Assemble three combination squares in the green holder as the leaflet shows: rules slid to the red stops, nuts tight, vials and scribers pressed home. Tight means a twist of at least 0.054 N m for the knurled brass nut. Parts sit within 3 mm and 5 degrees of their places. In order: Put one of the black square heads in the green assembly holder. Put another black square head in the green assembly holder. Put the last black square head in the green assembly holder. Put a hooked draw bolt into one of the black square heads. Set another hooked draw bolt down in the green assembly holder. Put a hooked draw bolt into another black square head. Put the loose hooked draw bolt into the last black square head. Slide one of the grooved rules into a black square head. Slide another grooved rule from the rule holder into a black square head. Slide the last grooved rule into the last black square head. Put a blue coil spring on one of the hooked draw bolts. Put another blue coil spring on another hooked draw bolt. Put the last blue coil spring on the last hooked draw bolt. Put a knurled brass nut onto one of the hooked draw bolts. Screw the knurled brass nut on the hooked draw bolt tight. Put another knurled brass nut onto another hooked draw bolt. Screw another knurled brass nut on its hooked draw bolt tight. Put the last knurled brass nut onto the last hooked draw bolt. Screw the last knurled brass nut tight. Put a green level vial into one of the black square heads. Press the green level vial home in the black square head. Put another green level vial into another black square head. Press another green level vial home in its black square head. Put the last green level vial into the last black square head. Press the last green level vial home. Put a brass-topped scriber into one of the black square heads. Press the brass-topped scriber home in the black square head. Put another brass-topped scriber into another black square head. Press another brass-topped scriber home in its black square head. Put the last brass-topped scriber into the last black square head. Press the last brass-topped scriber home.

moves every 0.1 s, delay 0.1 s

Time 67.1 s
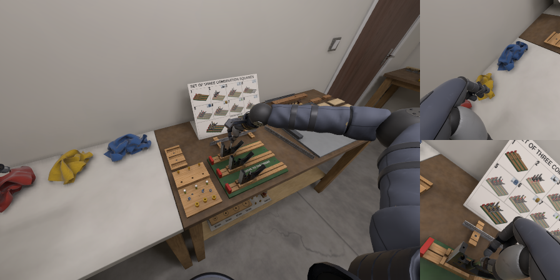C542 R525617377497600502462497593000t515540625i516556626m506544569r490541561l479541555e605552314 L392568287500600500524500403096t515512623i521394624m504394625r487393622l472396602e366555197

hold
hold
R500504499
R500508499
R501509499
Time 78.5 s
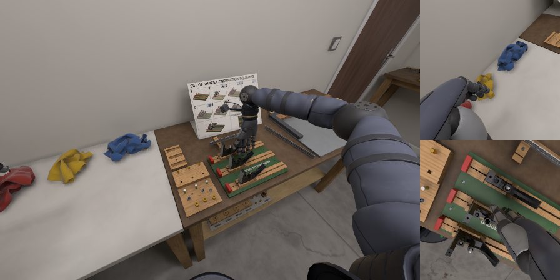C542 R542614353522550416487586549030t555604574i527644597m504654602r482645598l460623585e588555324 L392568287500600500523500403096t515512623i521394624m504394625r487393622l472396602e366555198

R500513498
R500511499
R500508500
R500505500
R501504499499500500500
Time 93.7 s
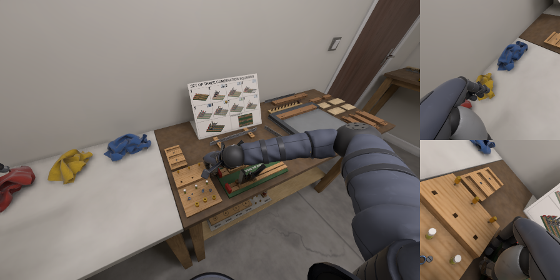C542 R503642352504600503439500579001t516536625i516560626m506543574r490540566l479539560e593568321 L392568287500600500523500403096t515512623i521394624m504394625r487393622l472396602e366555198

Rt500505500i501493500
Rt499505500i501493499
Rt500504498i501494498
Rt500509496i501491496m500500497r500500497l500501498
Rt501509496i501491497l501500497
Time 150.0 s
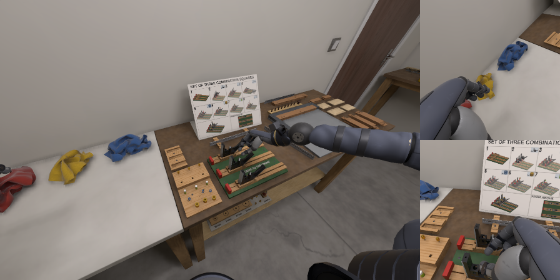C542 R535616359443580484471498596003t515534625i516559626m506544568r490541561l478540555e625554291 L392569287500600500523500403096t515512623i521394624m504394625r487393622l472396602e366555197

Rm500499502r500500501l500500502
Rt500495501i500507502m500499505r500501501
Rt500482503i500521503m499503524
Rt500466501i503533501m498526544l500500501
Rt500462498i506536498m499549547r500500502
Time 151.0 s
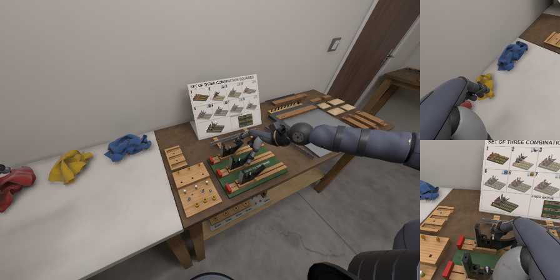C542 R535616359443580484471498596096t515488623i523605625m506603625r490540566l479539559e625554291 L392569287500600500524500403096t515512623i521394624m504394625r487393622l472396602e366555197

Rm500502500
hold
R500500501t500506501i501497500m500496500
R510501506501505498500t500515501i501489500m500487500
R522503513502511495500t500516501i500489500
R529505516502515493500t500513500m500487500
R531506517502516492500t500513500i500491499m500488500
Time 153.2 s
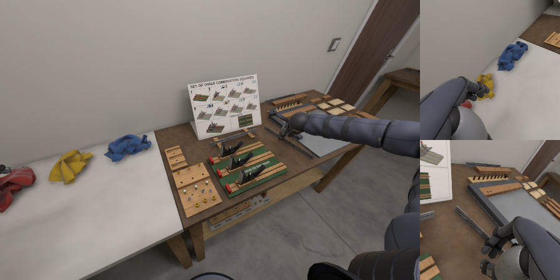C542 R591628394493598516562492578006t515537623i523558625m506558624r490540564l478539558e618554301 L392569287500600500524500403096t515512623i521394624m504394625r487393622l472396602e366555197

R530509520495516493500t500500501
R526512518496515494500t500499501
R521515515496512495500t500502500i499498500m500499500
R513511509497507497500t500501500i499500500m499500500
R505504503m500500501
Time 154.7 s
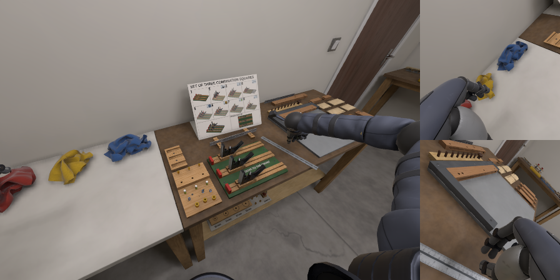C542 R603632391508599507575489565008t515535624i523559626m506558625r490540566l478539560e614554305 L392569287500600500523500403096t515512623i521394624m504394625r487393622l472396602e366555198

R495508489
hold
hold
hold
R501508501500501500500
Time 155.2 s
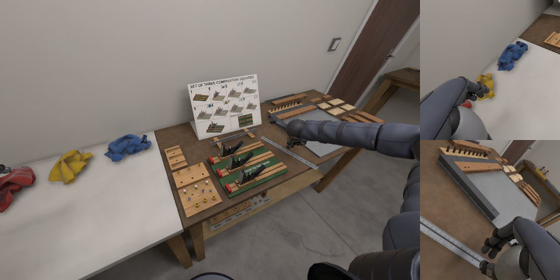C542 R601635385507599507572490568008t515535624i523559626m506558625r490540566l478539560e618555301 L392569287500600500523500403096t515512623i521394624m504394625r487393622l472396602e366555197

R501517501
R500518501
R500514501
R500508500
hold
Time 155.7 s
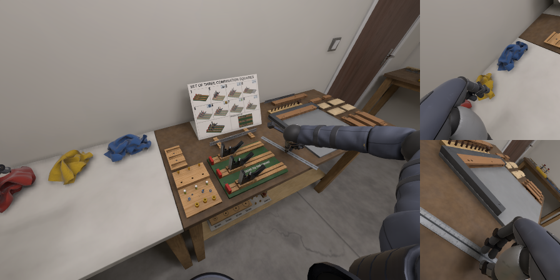C542 R601642385507600507573490568008t515535624i523559626m506558625r490540566l478539560e616557304 L392569287500600500524500403096t515512623i521394624m504394625r487393622l472396602e366555197

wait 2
Rt500504500i500495500m500496500
Rt500505500
Ri500494500m500495500
Rt500504500i500495499m500495500
R500498500t500503500i500497500m500498500
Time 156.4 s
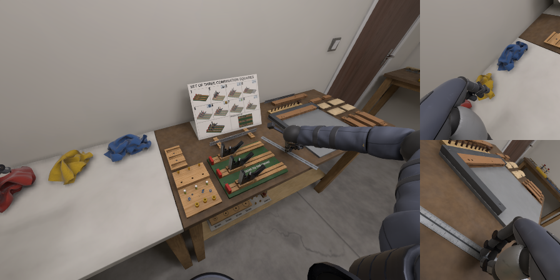C542 R601642385507599507573490568000t515539624i523554626m506554625r490540566l478539560e616557304 L392569287500600500524500403096t515512623i521394624m504394625r487393622l472396602e366555197

R500490500t500505499i500497499m500498499r500500499l501500499e502494499
R500482500t501512496i499493498m499495498r500500497l501500497e503491495
R500482500500497500500t502518493i498490496m499491496e505493494
R499486500500494500500t501510496i498494498m500495498r500500497l501500497
R498488502500490499500t500502499i499498499m500499499r500500497l501500497
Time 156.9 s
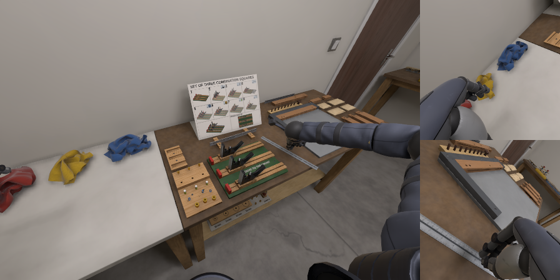C542 R601636385507599507572490569000t515543624i524550625m506550625r490540564l479539558e617555302 L392569287500600500524500403096t515512623i521394624m504394625r487393622l472396602e366555197

R496490504500487499500t500502499r500500497
R494491506500483500500r500500497l500501498
R492490508500480500500m500499500r500501498
R491490509500478500500
R490492510499477500500r500501500
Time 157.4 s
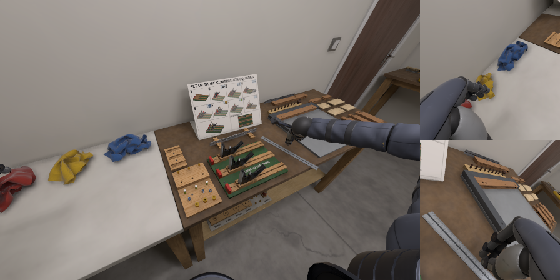C542 R598630388506599509550489586000t515542624i524550625m506551625r490540560l479540554e621554298 L392569287500600500523500403096t515512623i521394624m504394625r487393622l472396602e366555197

R489493511500477500500l500500501
R489494512500477499500
R488496511500477499500
R488497512500477500500
R488497512500477500500
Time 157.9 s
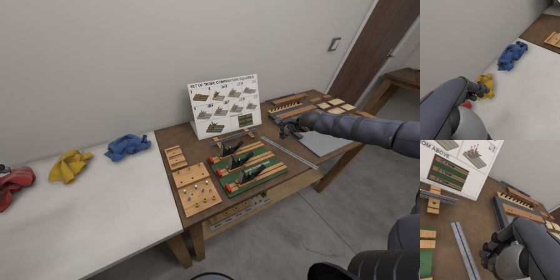C542 R592627394503599510509490599000t515542624i524550625m506551625r490541560l479540555e621553297 L392569287500600500523500403096t515512623i521394624m504394625r487393622l472396602e366555197

R489498512500477499500
R490499510500479499500
R490499509500481500500
R492499508501485500500
R493502507501488500500
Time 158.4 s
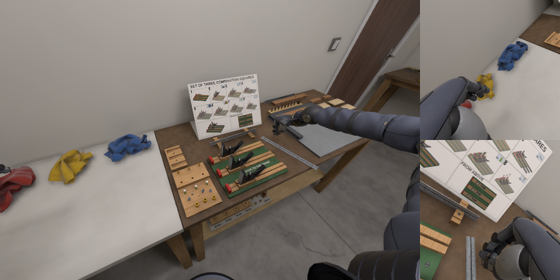C542 R586626400500600510470490595000t515542624i524550625m506551625r490541560l479540555e618553301 L392569287500600500524500403096t515512623i521394624m504394625r487393622l472396602e366555197

R492507507500492500500
R492511508500496500500
R494509506
hold
hold
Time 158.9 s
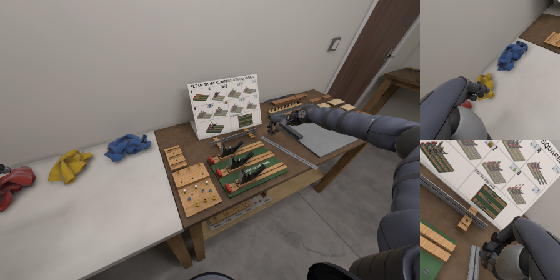C542 R582629404498599510458490590000t515542624i524550625m506551625r490541560l479540555e614557306 L392569287500600500524500403096t515512623i521394624m504394625r487393622l472396602e366555197

hold
hold
Ri499498499
Rt500498501i501506502m500498499
Rt500480504i501522504m499489484r499500501
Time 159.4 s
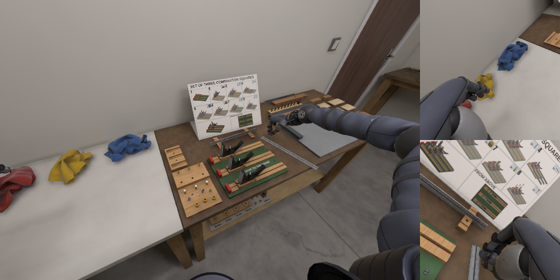C542 R582629404498599511458490590000t515542624i524550625m506551625r490541560l479540555e614557306 L392569287500600500524500403096t515512623i521394624m504394625r487393622l472396602e366555197

Rt499467503i497541502m499487465r499500502l500500501
Rt499458500i492545498m500494455r500499505l500500502
Rt501464496i492533495m501504466r500499505l500500503
Rt501475495i495518495r500499503l500500502
Ri497507498r500500502l500500502
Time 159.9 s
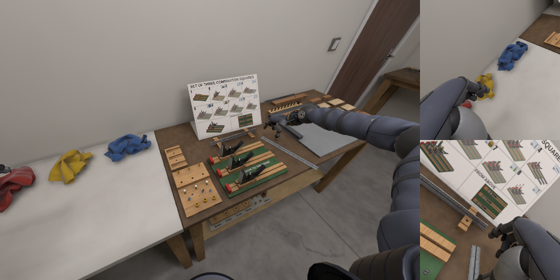C542 R582629404498599511458490590054t515501626i518599626m505541579r490540564l478540557e614557306 L392569287500600500523500403096t515512623i521394624m504394625r487393622l472396602e366555197

hold
Rt500498500
Rl501499501
hold
R497498497500497499500t500511502i500490502
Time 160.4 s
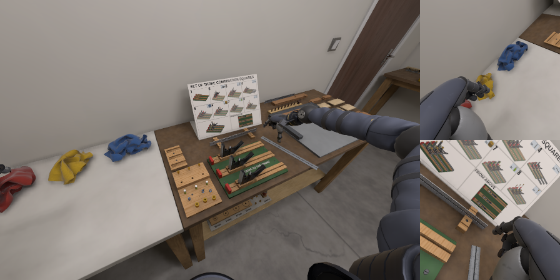C542 R582629404498599511458490590072t515487623i516606624m506543574r490540566l479540559e614557306 L392569287500600500523500403096t515512623i521394624m504394625r487393622l472396602e366555197

R486492488499489499500t500516501i500483499
R475485478499482500500t500515499i500484497
R469484471499477500500t500510494i500488490
R465485468498475500500t500510488i500488484e507497493
R463487467498474500500t501511485i501489487e504496497
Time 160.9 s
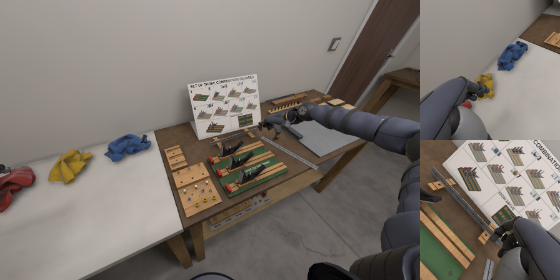C542 R571624394497600509434492575043t515506621i516584618m506543574r490540566l479539559e617557303 L392569287500600500524500403096t515512623i521394624m504394625r487393622l472396602e366555197

R462488468498474500500t501511487i501490492e501497499
R463489467498475499500t501511493i501498498e499498501
R463489467498475499500t500503497i501496499e497498503
R462489467499474499500t500501499i500499500e494498507
R462490467499474499500t500501499i500496499m500500499r500500499l500500499e492498509
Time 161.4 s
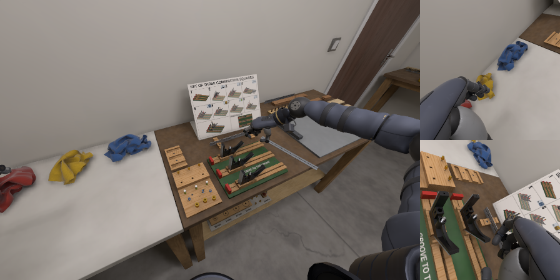C542 R550618376496600504407495536023t517520607i517573607m506543574r490540566l479539559e617555302 L392569287500600500524500403096t515512623i521394624m504394625r487393622l472396602e366555197

R463490467498475499500t500502500i500499500m501500500l500500501e490498511
R463490468498475499500i500497500l500500499e487496513
R463491468499475499500t500506499i501493498m500500497r500500497l500500498
R463490467499475498500t500502500i500498500m499500500r499500500l501500500
R463490467499475498500i499502501r500500501l500500501
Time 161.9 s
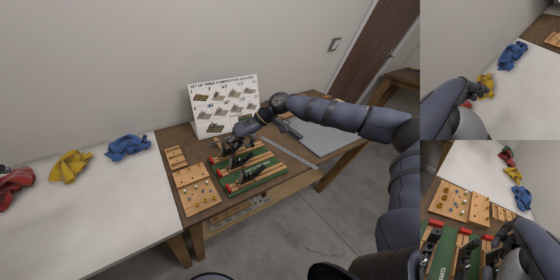C542 R530612358497600501401498489016t517524606i517567606m506543573r490540564l479539558e611554308 L392569287500600500524500403096t515512623i521394624m504394625r487393622l472396602e366555197

R463490468500475499500t500498501i499505502m500500502e476495519
R464492469500476499500e474494519
R470492473500480499500i500501500e478495515
R483496484499489500500
R495499495
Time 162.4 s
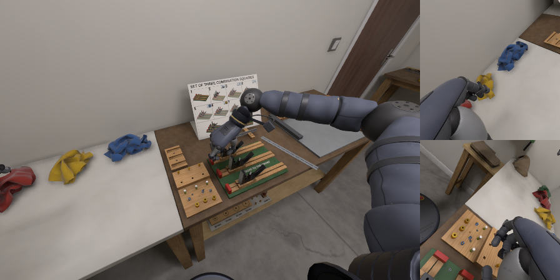C542 R512607342500600500414500449019t517523607i517571608m506543574r490540566l478539559e600551318 L392569287500600500523500403096t515512623i521394624m504394625r487393622l472396602e366555197

R501500500500500500500
hold
hold
R499499500 L499499500
R500495500e500495500 L500495500e500494499
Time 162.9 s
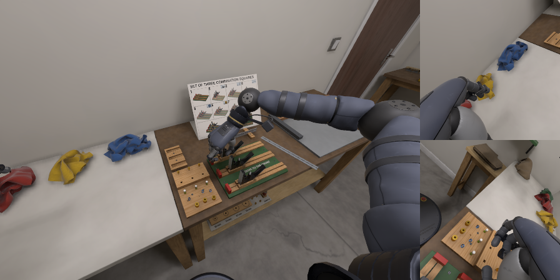C542 R512607342500600500414500448019t517523607i517571608m506543574r490540566l478539559e598551318 L392569287500600500524500403096t515512623i521394624m504394625r487393622l472396602e366555197

R500487500e500486500 L501487500e500486499
R501480500e500480500 L501479500e500480500
R501475500e500478500 L500474499e499479502
R500474500e500478500 L500474499e499479503
R499477500e500479500 L500478500e500479501
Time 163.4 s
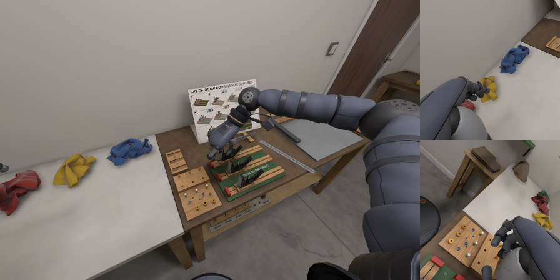C542 R512606342500600500414500448019t517523607i517571608m506543574r490540566l478539559e598552318 L392567287500600500524500403096t515512623i521394624m504394625r487393622l472396602e366556198

R500479500e500479500 L500480500e500479500
R501480500e500479500 L500480500e500479499
R501483500e500480500 L500483500e501479497
R500490500e499485501 L500489500e501483496
hold
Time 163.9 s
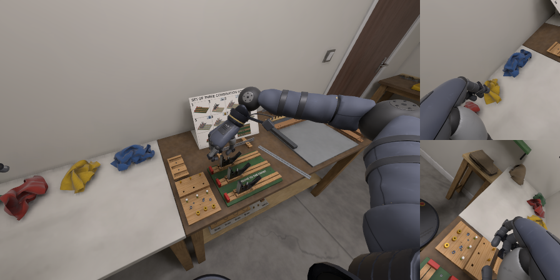C542 R512607342500600500414500448019t517523607i517571608m506543574r490540566l478539559e598552318 L392568287500600500523500403096t515512623i521394624m504394625r487393622l472396602e366556198

hold
R500500500
hold
hold
B500500499
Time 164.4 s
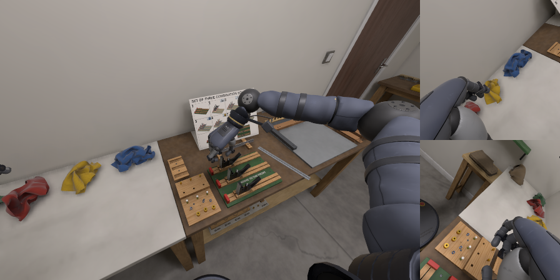C542 R512608342500600500414500448019t517523607i517571608m506543574r490540566l478539559e598551318 L392569287500600500524500403096t515512623i521394624m504394625r487393622l472396602e366555197

B500500494
L500500500 B500500486
B500500478
B500500470
R502500500 B500500463
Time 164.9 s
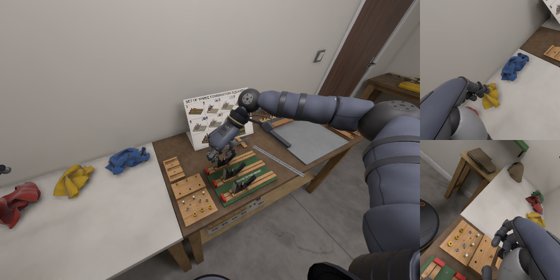C542 R512608342500600500414500448019t517523607i517571608m506543574r490540566l478539559e597551319 L392569287500600500524500403096t515512623i521394624m504394625r487393622l472396602e367556196

L501500501 B500500457
L501500501 B500500451
B500500445
L501499500 B500500439
B500500434
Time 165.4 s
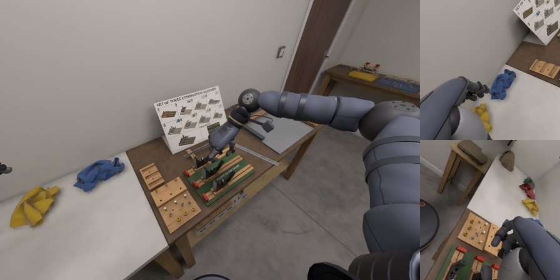C542 R512608342500600500414500448019t517523607i517571608m506543574r490540566l478539559e596551320 L392569287500600500523500403096t515512623i521394624m504394625r487393622l472396602e367555194

B500500429
B500500426
R501499500 B500500423
L500500500 B500500420
B500500418
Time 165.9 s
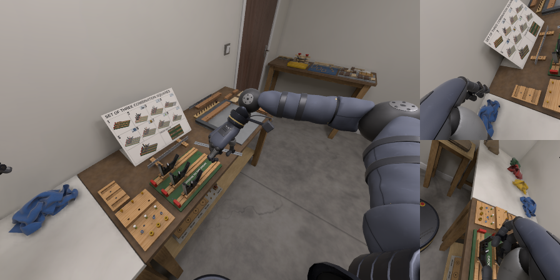C542 R512608342500600500414500448019t517523607i517571608m506543574r490540566l478539559e595551321 L392569287500600500523500403096t515512623i521394624m504394625r487393622l472396602e367555193

L501500500 B500500417
B500500416
R501500499 B500500416
B500500418
B500500420
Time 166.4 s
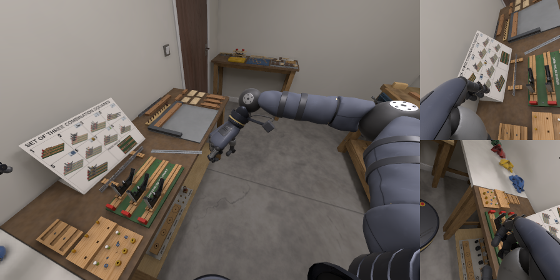C542 R512608342500600500414500448019t517523607i517571608m506543574r490540566l478539559e595551321 L392569287500600500523500403096t515512623i521394624m504394625r487393622l472396602e367555193

B500500421
B500500424
R500500500 B500500428
B500500433
B500500438
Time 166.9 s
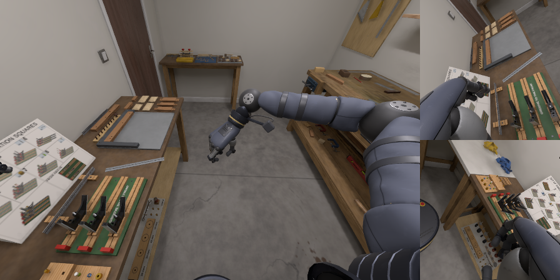C542 R512608342500600500414500448019t517523607i517571608m506543574r490540566l478539559e596551320 L392569287500600500523500403096t515512623i521394624m504394625r487393622l472396602e366555194

B500500444
R499500500 L499500499 B500500449
B500500455
B500500462
R499499499 B500500469
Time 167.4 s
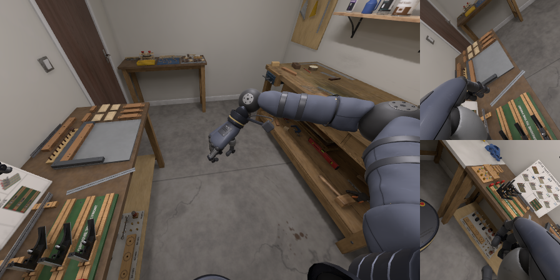C542 R512608342500600500414500448019t517523607i517571608m506543574r490540566l478539559e597552319 L392569287500600500523500403096t515512623i521394624m504394625r487393622l472396602e366555196

B500500477
L499500499 B500500484
R499500500 L499500498 B500500492
B502500497
B508500500
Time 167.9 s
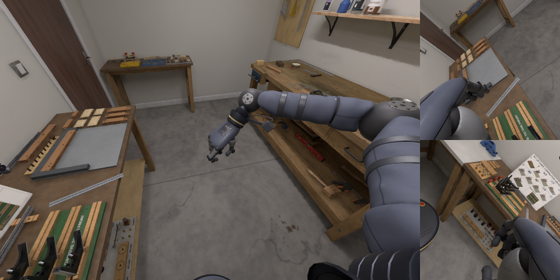C542 R512608342500600500414500448019t517523607i517571608m506543574r490540566l478539559e598551318 L392569287500600500524500403096t515512623i521394624m504394625r487393622l472396602e366555197

B516500501
B525500501
B533500500
B541500500
B548500500
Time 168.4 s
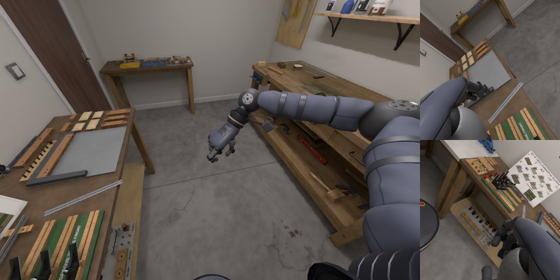C542 R512608342500600500414500448019t517523607i517571608m506543574r490540566l478539559e599551317 L392569287500600500524500403096t515512623i521394624m504394625r487393622l472396602e367556195

B554500499
B559500499
B563500499
B566500500
B569500500
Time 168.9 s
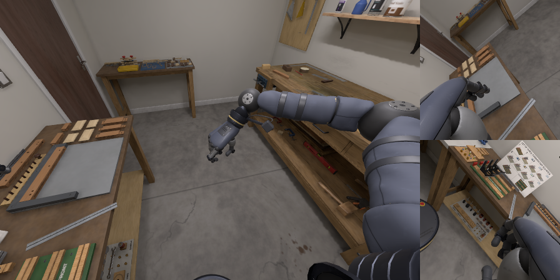C542 R512608342500600500414500448019t517523607i517571608m506543574r490540566l478539559e599551315 L392569287500600500524500403096t515512623i521394624m504394625r487393622l472396602e367556194

B570500499
B570500499
B569500499
B567500500
B564500500
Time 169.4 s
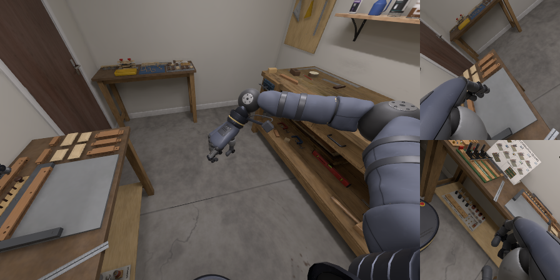C542 R512608342500600500414500448019t517523607i517571608m506543574r490540566l478539559e599551315 L392569287500600500524500403096t515512623i521394624m504394625r487393622l472396602e367555193

B560500500
B555500499
B549500499
B542500500
B534500500
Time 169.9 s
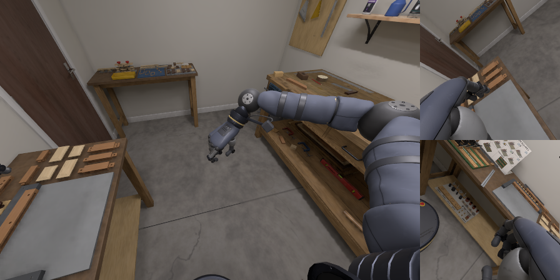C543 R512608342500600500414500448019t517523607i517571608m506543574r490540566l478539559e599551315 L392569287500600500523500403096t515512623i521394624m504394625r487393622l472396602e367555194

B526500500
B518500500
B510500500
B503500501
B500500506
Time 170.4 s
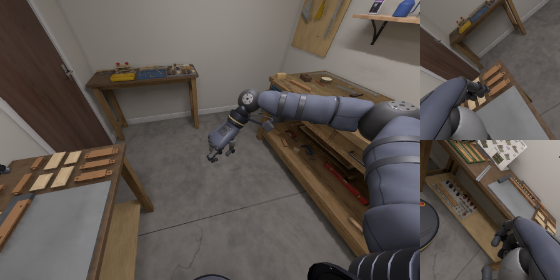C543 R512608342500600500414500448019t517523607i517571608m506543574r490540566l478539559e598551317 L392569287500600500523500403096t515512623i521394624m504394625r487393622l472396602e366555196

R500499498 B499500513
B499500521
B500500527
L498500500 B501500534
R499500500 B500500540
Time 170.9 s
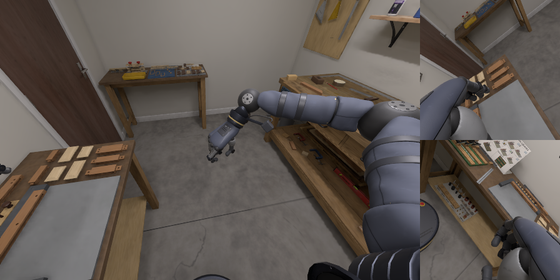C542 R511608342500600500414500448019t517523607i517571608m506543574r490540566l478539559e599551317 L392569287500600500523500403096t515512623i521394624m504394625r487393622l472396602e366556199

B500500545
B500500550
B500500556
R499500500 L500500499 B500500562
B500500566
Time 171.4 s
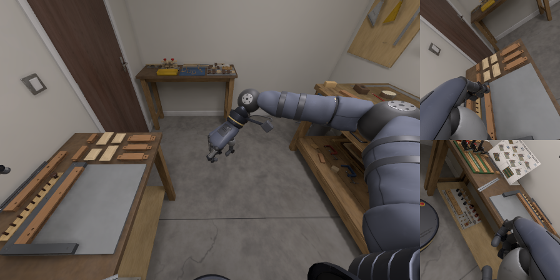C542 R511608342500600500414500448019t517523607i517571608m506543574r490540566l478539559e600551316 L392569287500600500524500403096t515512623i521394624m504394625r487393622l472396602e366556200

B500500569
B500500573
R500500500500499500500 B500500577
R500500500 B500500579
B500500581
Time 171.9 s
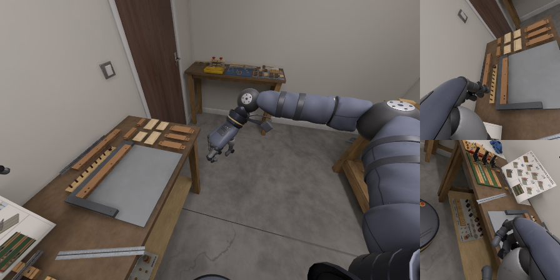C542 R511608342500600500415500448019t517523607i517571608m506543574r490540566l478539559e601552316 L392569286500600500524500403096t515512623i521394624m504394625r487393622l472396602e366556201

B500500583
L500500499 B500500585
B500500585
B500500584
B500500584
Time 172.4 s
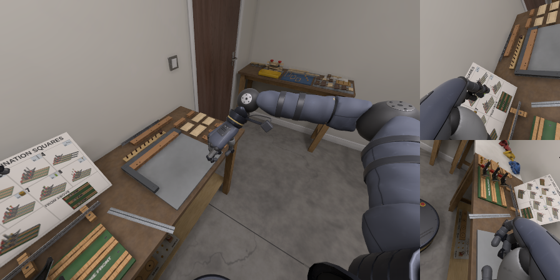C542 R511608342500600500415500448019t517523607i517571608m506543574r490540566l478539559e601552316 L392569286500600500524500403096t515512623i521394624m504394625r487393622l472396602e366556201

B500500583
B500500581
B500500578
B500500576
B500500573
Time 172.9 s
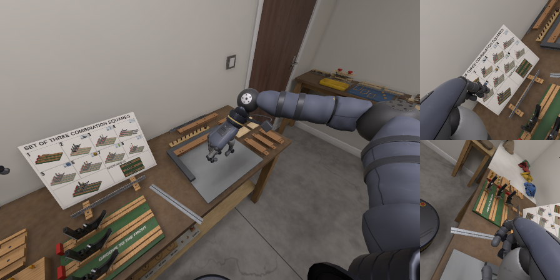C542 R511608342500600500415500448019t517523607i517571608m506543574r490540566l478539559e601552316 L392569286500600500523500403096t515512623i521394624m504394625r487393622l472396602e366556200

B500500569
B500500564
B500500559
B500500554
B500500549
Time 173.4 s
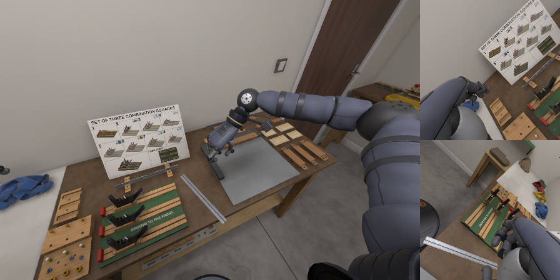C542 R511608342500600500415500448019t517523607i517571608m506543574r490540566l478539559e600552317 L392569286500600500524500403096t515512623i521394624m504394625r487393622l472396602e366556199

L501500501 B500500543
R501500500 B500500537
B500500531
B500500524
R501500500 B500500518
